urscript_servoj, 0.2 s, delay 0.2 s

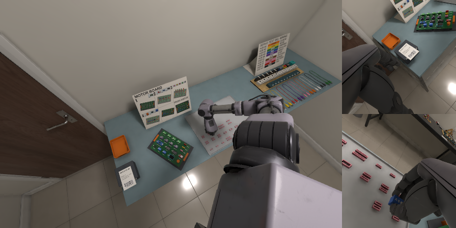R joints -38 54 97 76 -84 -144, 88 -501 80, 0 0 -100, -78 62 0, 11, tips 15 34 124, 22 60 125, 5 59 125, -11 40 59, -27 38 54. L joints 4 47 139 74 -100 -6, 346 279 370, -23 8 -97, -55 81 20, 96, tips 15 12 123, 26 -105 124, 5 -106 125, -16 -106 122, -40 -102 103. Torso joints 660. Base. Head -64 60. Camera 189 -60 936, 22 -45 -87, -90 -44 0
servoj([-0.6645, 0.9484, 1.6926, 1.3229, -1.4743, -2.5070]) # right
rq_move(227) # right
set_thumb([0.015, 0.034, 0.124]) # right
set_index([0.022, 0.060, 0.125]) # right
set_middle([0.005, 0.059, 0.125]) # right
set_ring([-0.011, 0.040, 0.059]) # right
set_little([-0.027, 0.038, 0.054]) # right
servoj([0.0612, 0.8161, 2.4299, 1.2965, -1.7452, -0.0990]) # left
rq_move(0) # left
set_thumb([0.015, 0.012, 0.123]) # left
set_index([0.026, -0.105, 0.124]) # left
set_middle([0.005, -0.106, 0.125]) # left
set_ring([-0.016, -0.106, 0.122]) # left
set_little([-0.040, -0.102, 0.103]) # left
set_torso([0.660])
set_base([0.000, 0.000, 0.0000])
set_head([-1.1178, 1.0489])

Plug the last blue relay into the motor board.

servoj([-0.4667, 0.8263, 1.7762, 1.3333, -1.5730, -2.1315]) # right
rq_move(255) # right
set_thumb([0.017, 0.053, 0.116]) # right
set_index([0.021, 0.049, 0.121]) # right
set_middle([0.005, 0.050, 0.121]) # right
set_ring([-0.012, 0.041, 0.057]) # right
set_little([-0.027, 0.039, 0.052]) # right
servoj([0.0620, 0.8158, 2.4302, 1.2963, -1.7462, -0.0989]) # left
set_base([0.000, 0.000, -0.0004])
